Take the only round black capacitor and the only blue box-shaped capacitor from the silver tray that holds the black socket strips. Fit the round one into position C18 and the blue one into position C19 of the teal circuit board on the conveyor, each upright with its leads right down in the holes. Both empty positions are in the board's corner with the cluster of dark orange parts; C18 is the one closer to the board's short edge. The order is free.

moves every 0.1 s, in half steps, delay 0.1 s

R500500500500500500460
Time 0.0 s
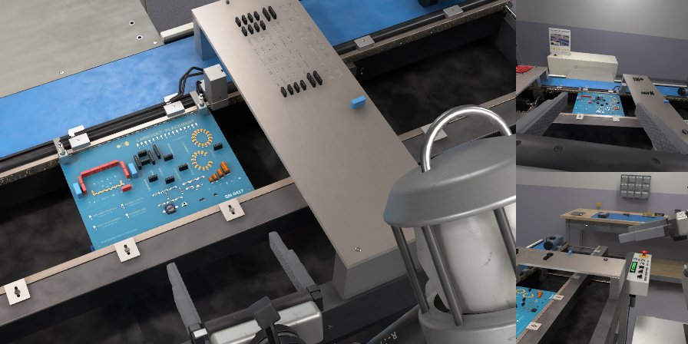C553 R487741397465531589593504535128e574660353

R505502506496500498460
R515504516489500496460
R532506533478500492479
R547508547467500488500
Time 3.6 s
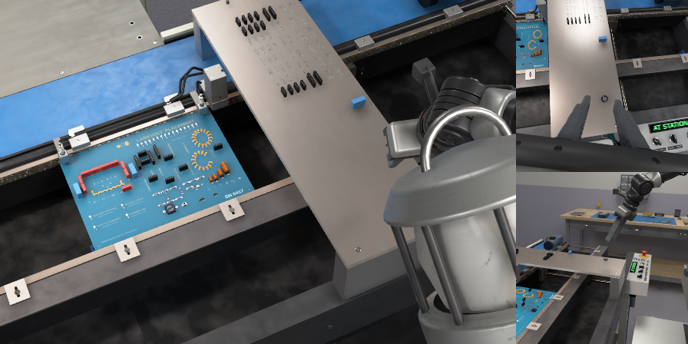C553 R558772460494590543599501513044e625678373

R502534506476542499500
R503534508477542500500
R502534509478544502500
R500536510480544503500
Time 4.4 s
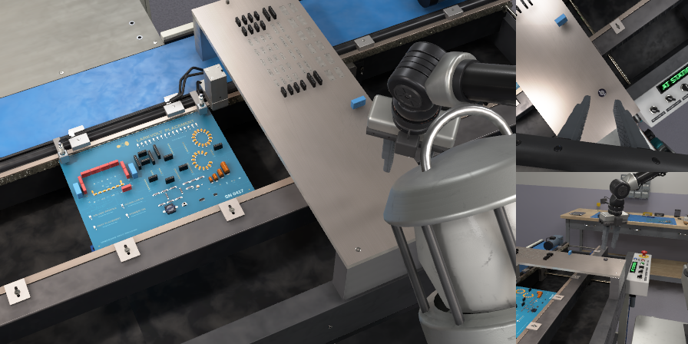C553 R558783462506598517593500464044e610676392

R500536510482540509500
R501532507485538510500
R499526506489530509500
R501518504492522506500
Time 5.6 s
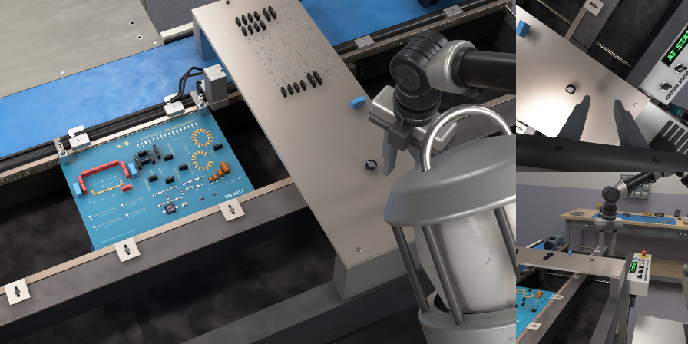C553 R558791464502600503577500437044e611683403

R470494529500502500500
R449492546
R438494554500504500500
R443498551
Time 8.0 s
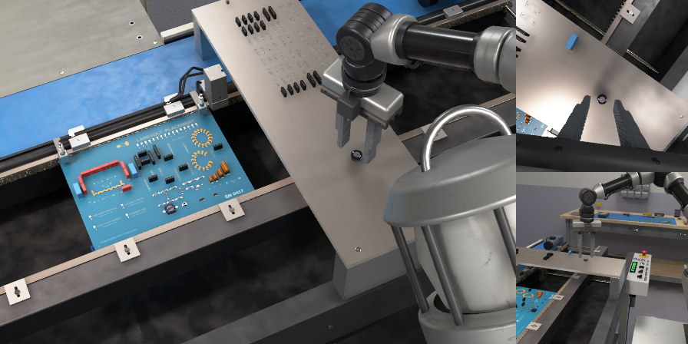C553 R541795482503600503576500435044e598695421

R504520505
R502516503
R502510503
hold
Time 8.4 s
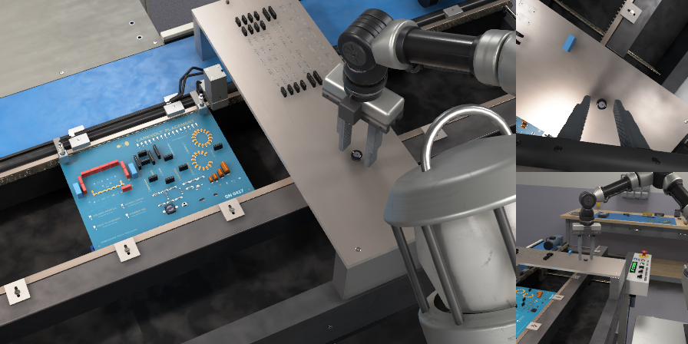C553 R541798483502600503576500435044e598697423

hold
R500500500500500500492
hold
R500500500500500500492
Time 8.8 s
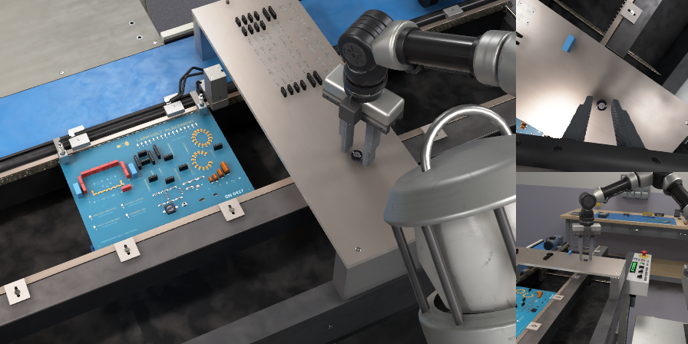C553 R542798483502600503576500435036e598697423

hold
R500500500500500500492
hold
R500500500500500500492
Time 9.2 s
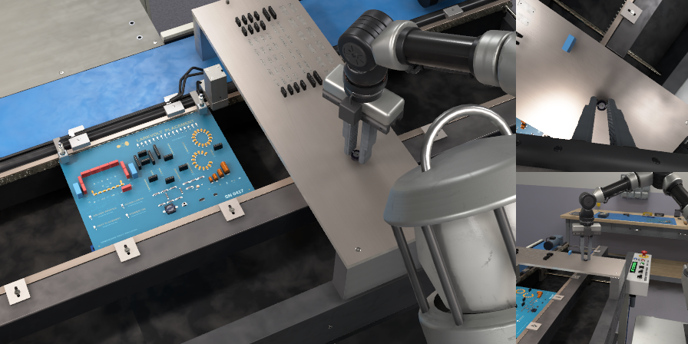C553 R542798483502600503576500435020e598697423

hold
R500500500500500500492
hold
hold
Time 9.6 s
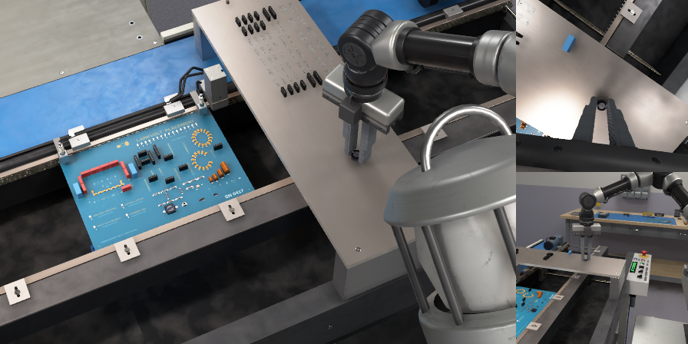C553 R542798483502600503576500435019e598697423

R500486500500504500500
R500472500500508500500
R496460501500518500500
R489458499500530500500
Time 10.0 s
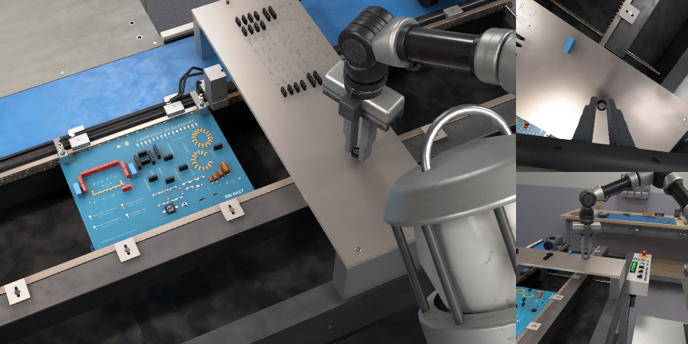C553 R542796483502600503574500433019e598696422

R477460500500540500500
R468464502502546499500
R461472503500550497500
R454478503500550497500e448490503
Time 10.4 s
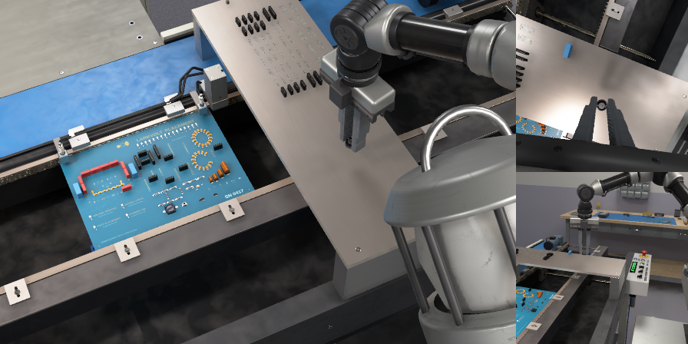C553 R538789483503600503557500418019e595693421

R450484504500550500500e448494506
R448490506500550500500e451500509
R447496504500550500500e464514519
R448498506500550500500e466520522
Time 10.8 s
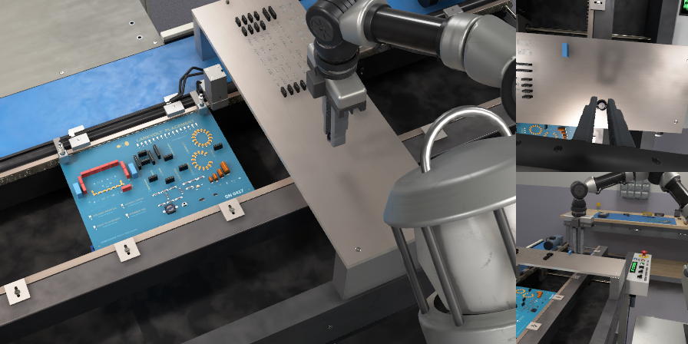C553 R530787484504600501531500405019e587692422

R447500504501550502500e467522523
R445500505501550502500e470526524
R444500504501550502500e469526522
R446500502501550502500e464520519
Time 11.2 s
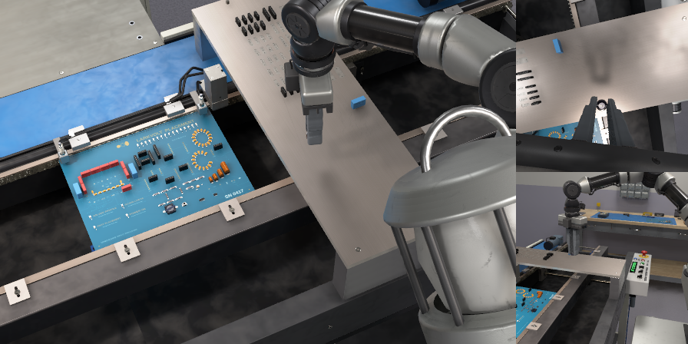C553 R521787485504600500503500400019e581696426

R444500501500550500500e467526519
R444500501501550502500e467526519
R446502502501552502500e463520514
R444502501501552502500e463522514
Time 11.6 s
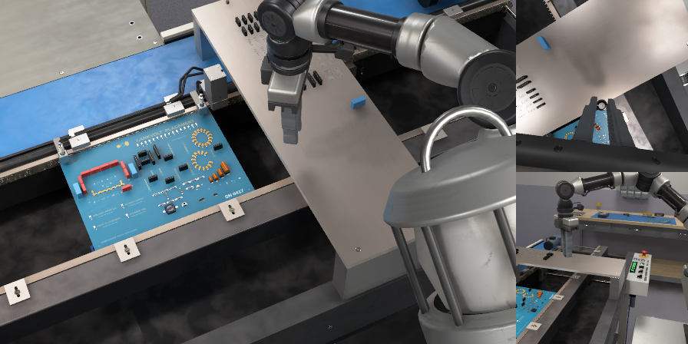C553 R512787485504600499474500403019e576700429

R444502501501550502500e464526516
R444504501500550503500
R446508502501550502500
R444512501500550500500e458532515
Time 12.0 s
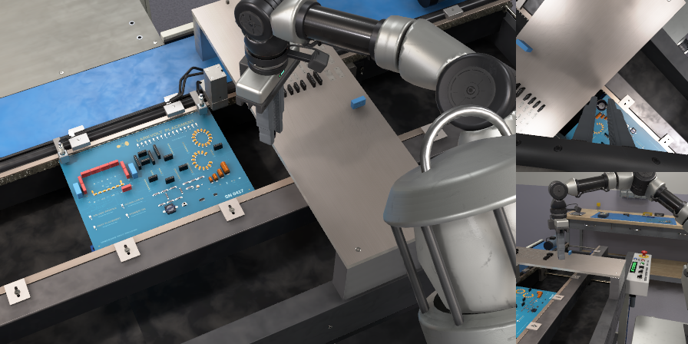C553 R503787485503600499447500415019e569704431

R446516502500550500500e458536515
R447520504500550500500e456534512
R451526506501550502500e459534512
R455534508500550500500e463542514
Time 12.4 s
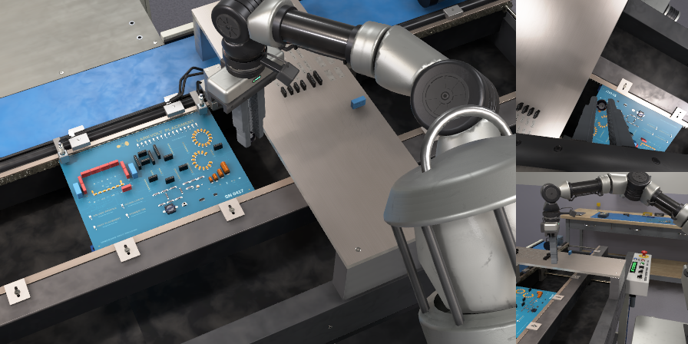C553 R494790486502600498425500434019e562709434

R463550512500546500500
R470568514500538500500
R477592516500524500500
R485610520
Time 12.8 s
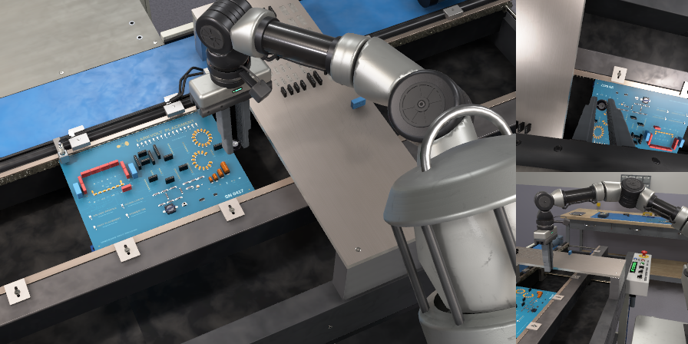C553 R487798488502600497411500455019e556716436

R492612519501506502500e491570520
R496602511501502502500e501568520
R501580507
R500558503
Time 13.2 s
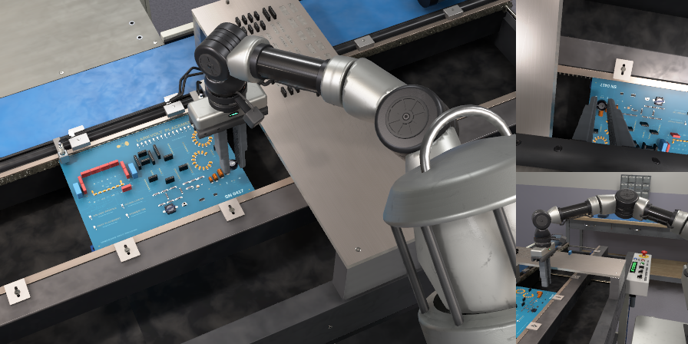C553 R486816490502600497409500458019e553727439

R500534503
R500516500
R500506500
hold
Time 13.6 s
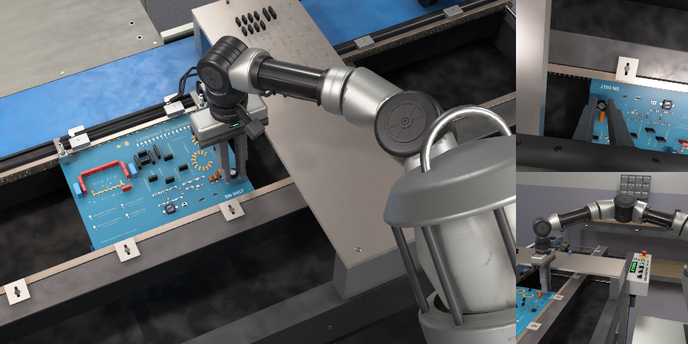C553 R486822490501600497409500458019e553732440

hold
hold
R499504498
R500510497
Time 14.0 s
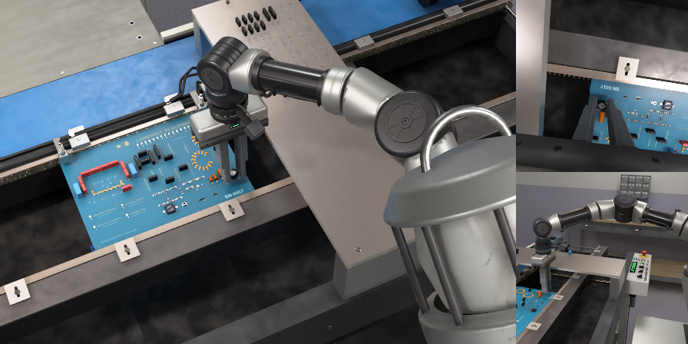C553 R486822490501600497409500458019e554732440

R499514496
R500514497
R500510497
R500508497
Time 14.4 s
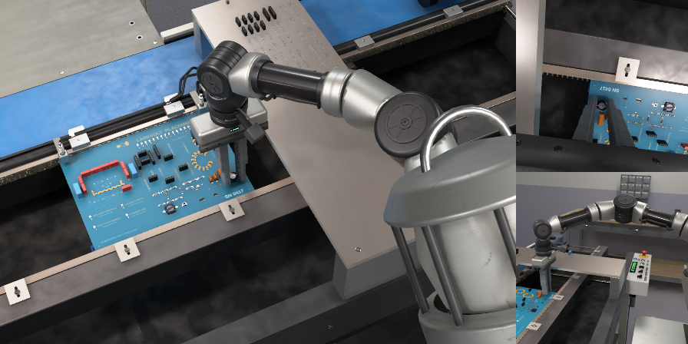C553 R486824490501600497409500458019e554733440

hold
hold
R500504497
hold
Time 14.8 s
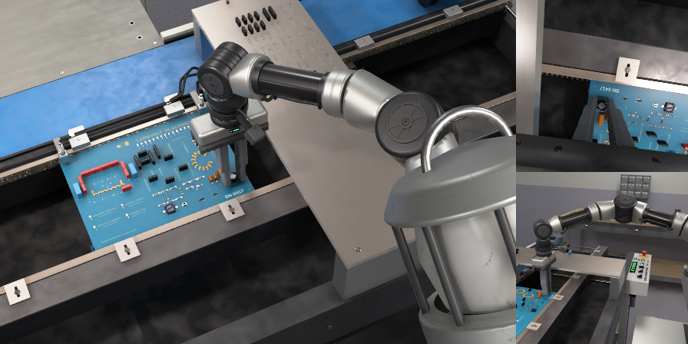C553 R486824490501600498409500458019e554733441

R502502496
R501502494
R500502497
hold
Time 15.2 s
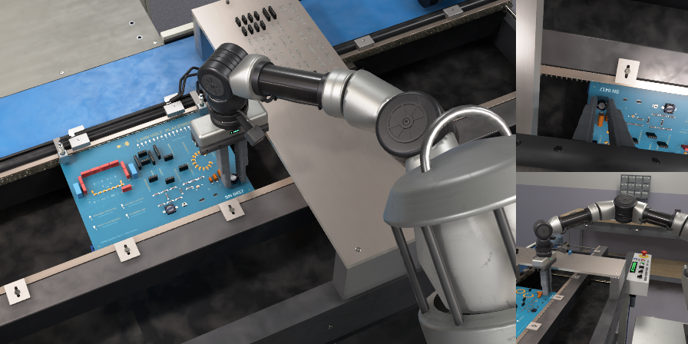C553 R486825489501600497409500458019e554733441

hold
hold
R500502500
R500504500
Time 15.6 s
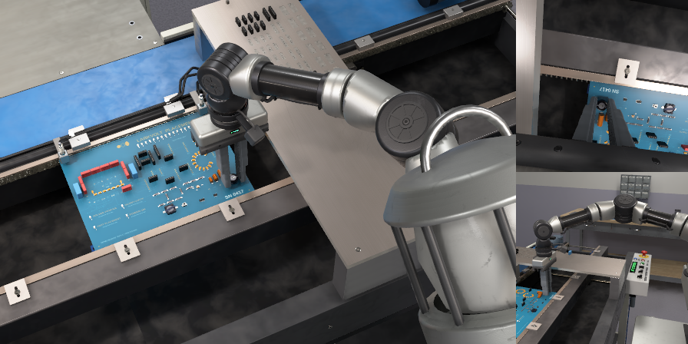C553 R486825489501600497409500458019e554733441

R500506500
R500506500
hold
hold
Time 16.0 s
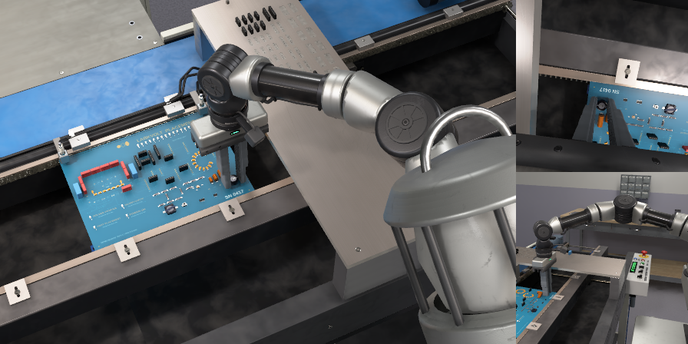C553 R486825489501600497409500458019e554733441

R500502500500500500510
R500502500500500500506
hold
hold
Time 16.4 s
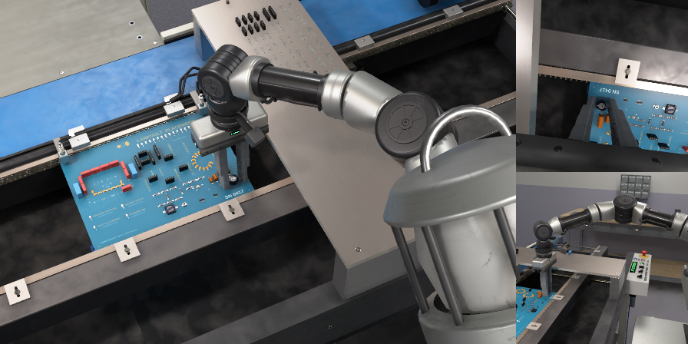C553 R486826489501600497409500458025e554733441

R500498500
hold
hold
R500476500
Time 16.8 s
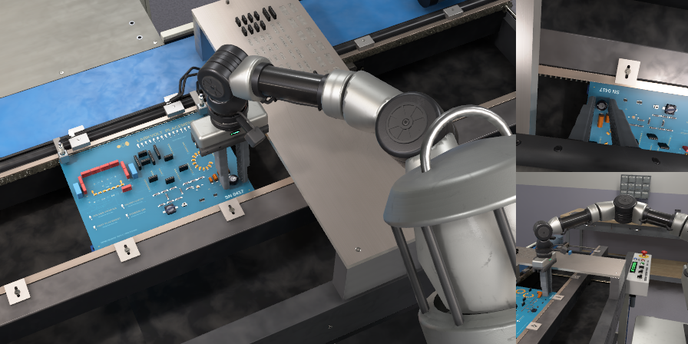C553 R486825489501600497409500458025e554733441

R500450497500500500523
R502420493500496500500
R505404491501490502500
R505412491505478503500
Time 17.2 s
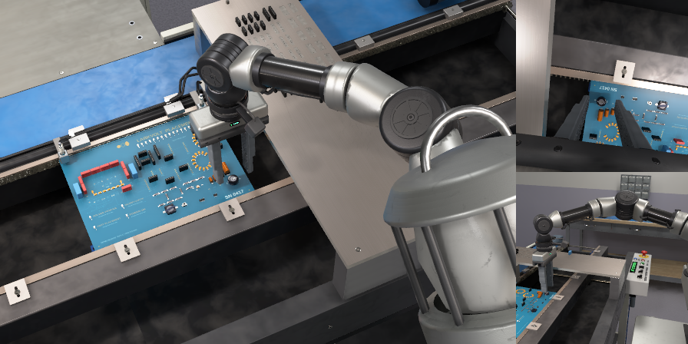C553 R486817489501600498410500457048e555729440

R507430492508466504500
R507448492511456504500
R506454495511452504500
R508456497512450503500
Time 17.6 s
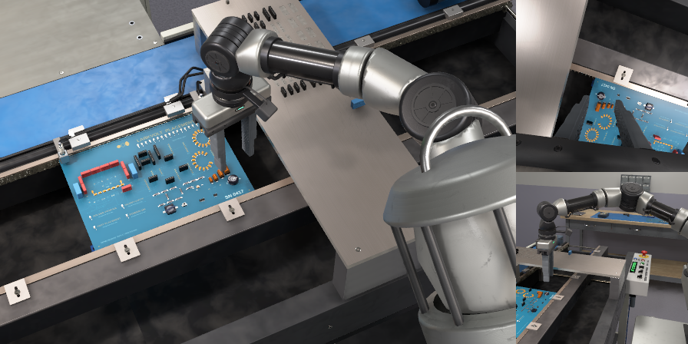C553 R487805487499600502420501440048e560721439

R506456498512452503500
R508458497513452500500
R508456497513452500500
R512456498513452500500
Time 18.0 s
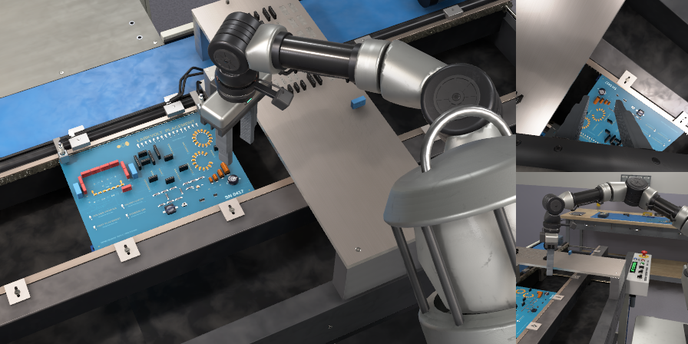C553 R489798487496600509439505421048e566715437

R513456500513452500500
R518458503514452499500
R522462505516452498500
R527464509516452498500
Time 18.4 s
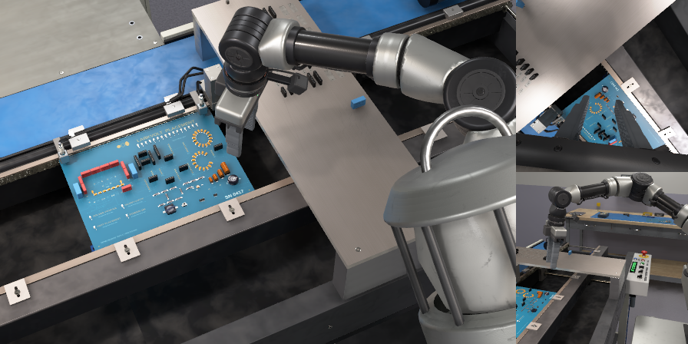C553 R491791487493599516464512408048e572711435

R533468512516452498500
R537474514515454496500
R538480516516454495500
R539486517518454493500
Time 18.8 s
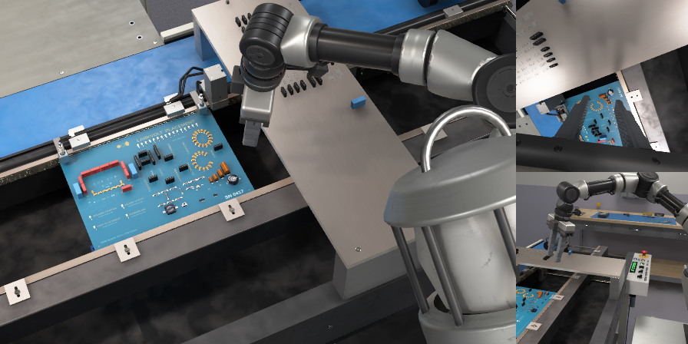C553 R496786489489597522490521403048e580707433

R541490519518454493500
R542492520518454493500
R542496520518454491500
R542498520518454491500
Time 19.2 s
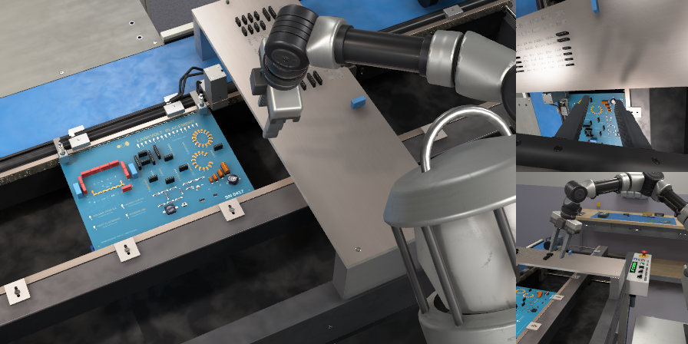C553 R503784492486595529517531406048e589706431

R540502522520454489500
R540502522520454489500
R540504522520456489500
R540504522520456489500
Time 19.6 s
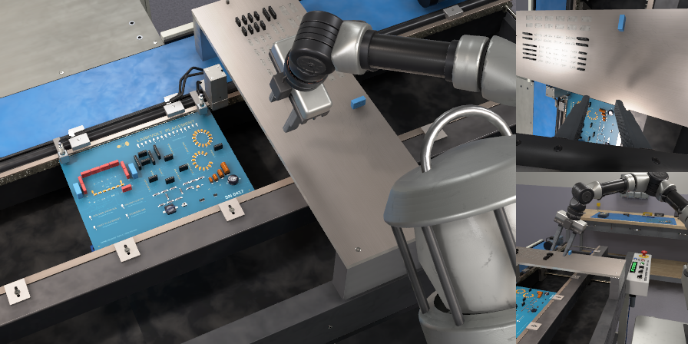C553 R510784496483592535543539418048e597706429

R540506522520456487500
R539504520522456485500
R538504518522456485500
R536504520522458485500
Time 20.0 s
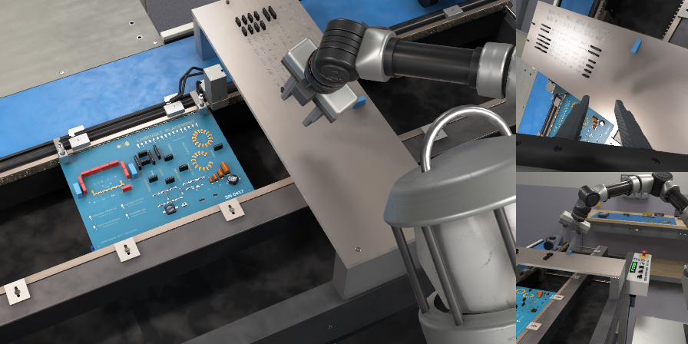C553 R516785499480589541564544437048e605706427

R537504521522458485500
R537504521523458484500
R538504518523458484500e543512483
R539504517522460483500e543512483
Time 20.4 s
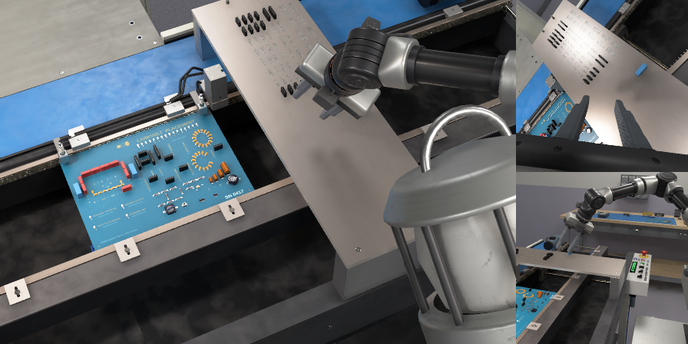C553 R523785503477585547581544461048e612707424

R537504517523460481500
R538504518523460481500
R537506517525460480500
R537504517525462480500
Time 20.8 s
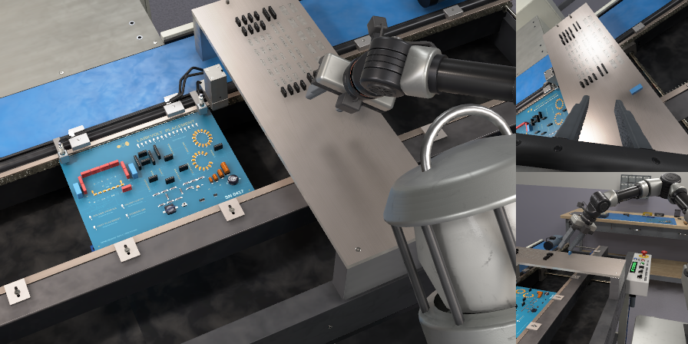C553 R529786505474581553591538486048e618709421

R535504515525462480500
R538504516524464478500
R538506516525464477500
R538506516525464477500
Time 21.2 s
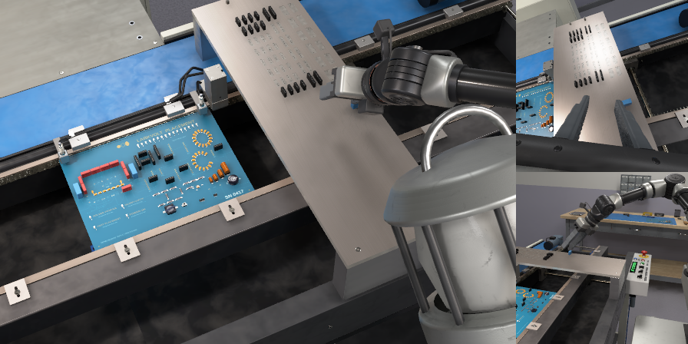C553 R535787508472576558596527512048e624710418

R538504516527464476500
R537504514525466477500
R533504512524468478500e527506479
R527504509519474482500
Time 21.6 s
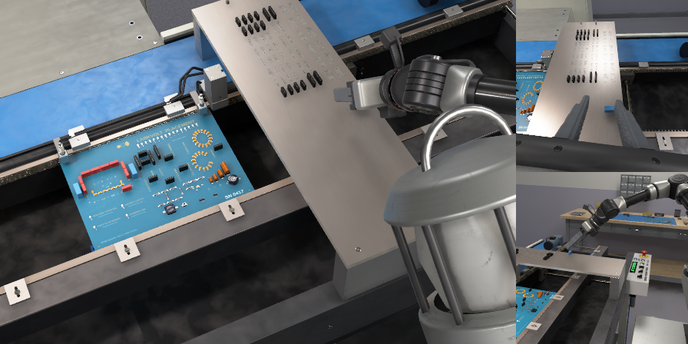C553 R541788511469571563594511534048e628710414

R522504508514480486500
R511502504509488493500
hold
hold
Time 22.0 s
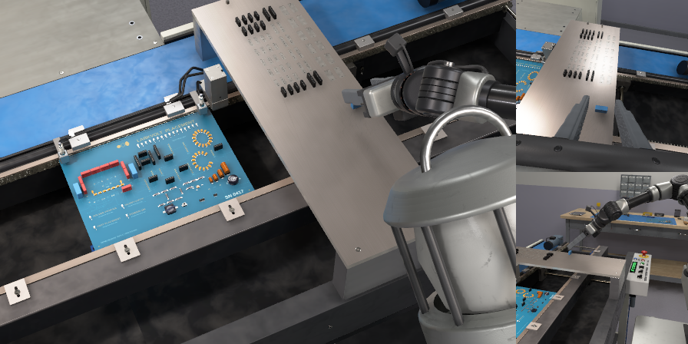C553 R544788512467568565590501544048e631710412

hold
hold
R500508503
R499516506
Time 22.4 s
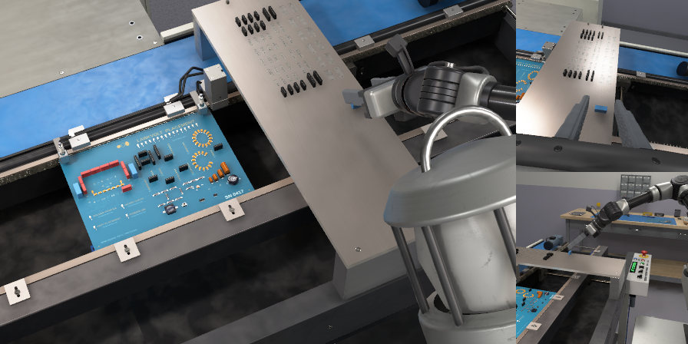C553 R544788512467568565589500545048e631711412

R497526510500502500500
R497530510
R496530508
R496526508
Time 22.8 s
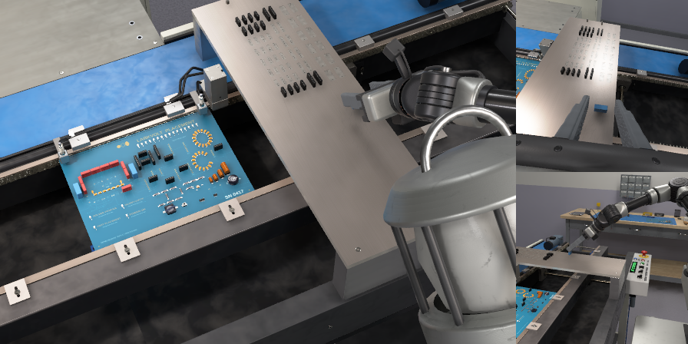C553 R544792513468568566590500544048e631713414

R496520508
R498516507
hold
hold
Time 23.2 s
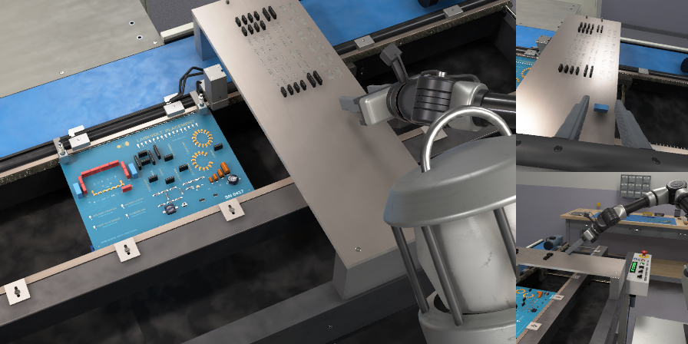C553 R543796514468568566590500544048e631716416

hold
R499500498500500500492
hold
hold
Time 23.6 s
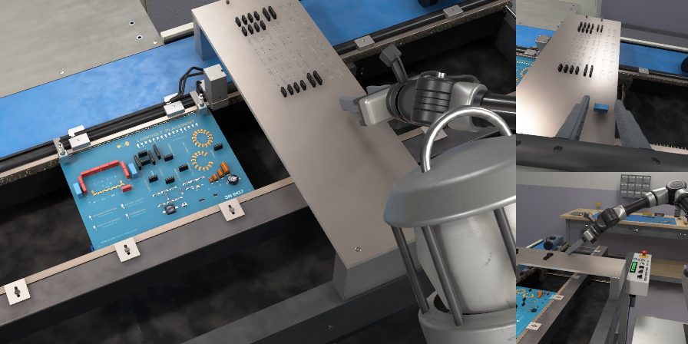C553 R543796514468568566590500544040e631717416

R500500500500500500492
hold
R500500500500500500492
hold
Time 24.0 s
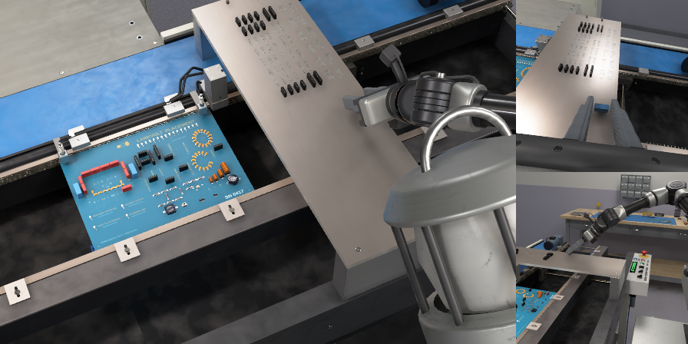C553 R543796514468568566590500544026e631717416

R500500500500500500492
hold
R500500500500500500492
hold
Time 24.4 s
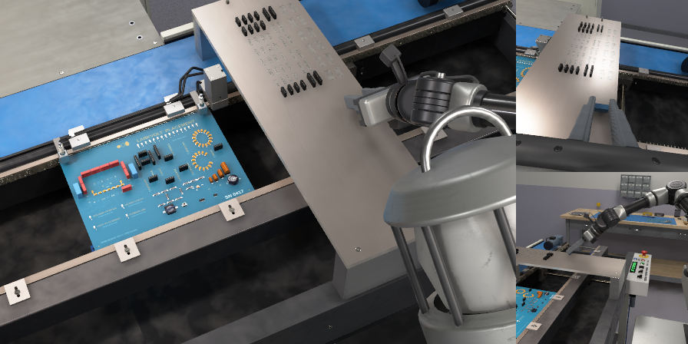C553 R543796514468568566590500544025e631717416

hold
R500482500
R494464499
R474442490
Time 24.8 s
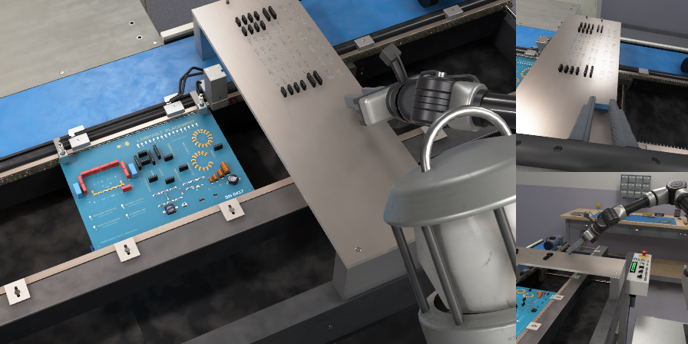C553 R543795514468568566590500544025e631716416

R447432478
R413444465500502500500e456464515
R388464456e442480533
R372484451e432492546
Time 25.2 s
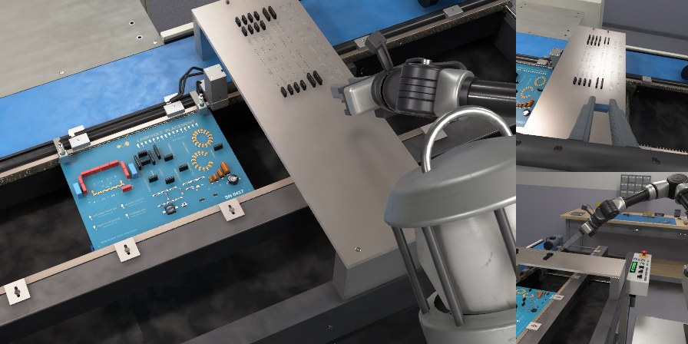C553 R534785511468568566590500543025e626709415

R368494450e422498552
R366498448500502500500e413500554
R365500446e406502552
R365500446e398502548
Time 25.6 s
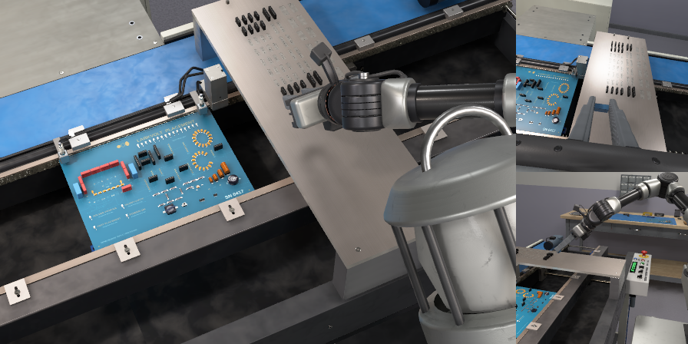C553 R512784502469568566590500543025e614708423

R366502448e392506545
R369514448e387514544
R374532452500502500500e386526543
R396564460e396544542
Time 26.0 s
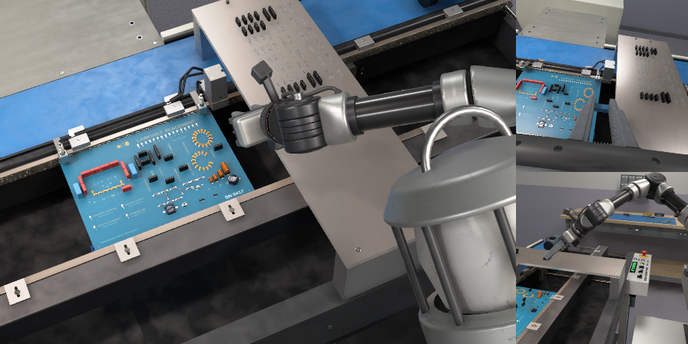C553 R490785494469568566591500542025e597709431

R419594470e413562541
R451616483e439578539
R473626491e457578532
R489618496e462554520
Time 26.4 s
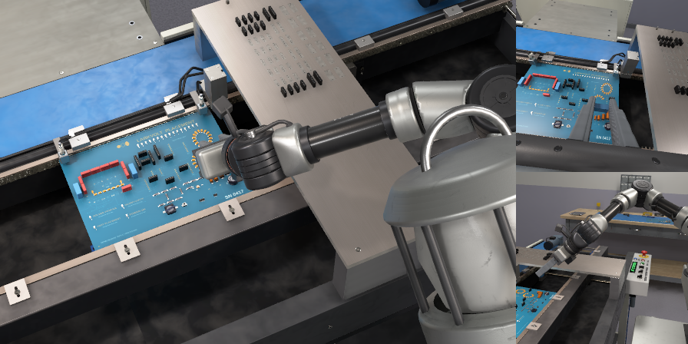C553 R477800489470568566591500541025e582718438

R496604498e464538513
R499580498
R500560500500500500500
R502536499
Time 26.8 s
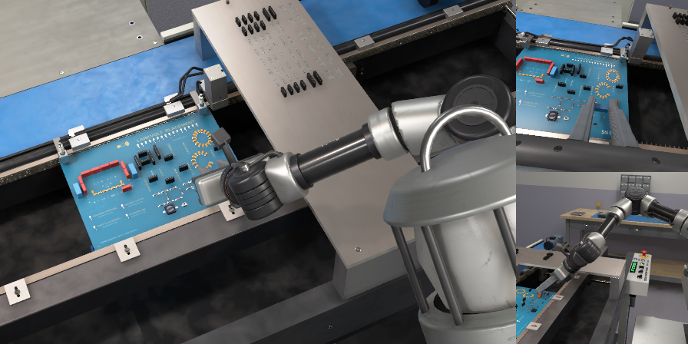C553 R476817489470568567591500541025e576726441

hold
hold
hold
hold
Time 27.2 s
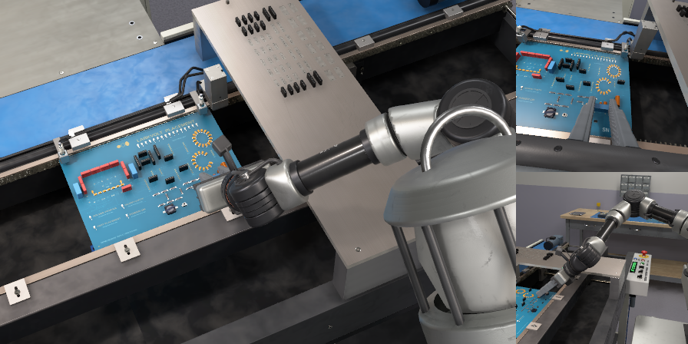C553 R477820489470568567591500541025e575729442

R499506498
R500510497500502500500
R500514497
R500512497
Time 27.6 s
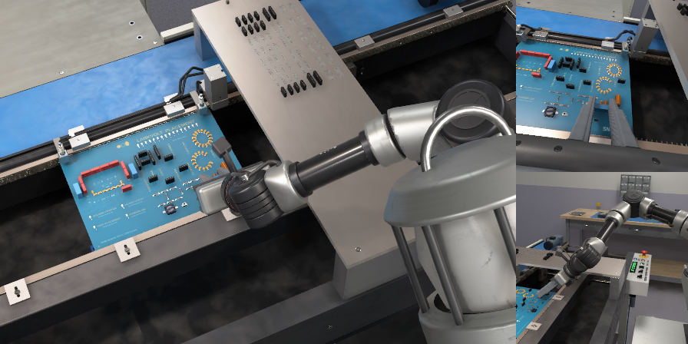C553 R476821489470568567591500541025e575729442

hold
R500504500
hold
hold
